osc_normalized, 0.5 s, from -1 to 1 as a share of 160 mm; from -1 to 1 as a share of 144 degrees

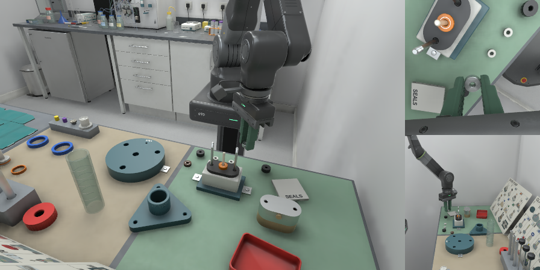R 441 148 948, 0 -1 -100, -76 -65 1, 21. Base. Camera 940 200 1279, -80 -27 -54, -34 94 2

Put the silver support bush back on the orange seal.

[0.382, -0.217, 0.301, 0.001, -0.001, 0.000, 0.77, 0.000, 0.000, 0.000]
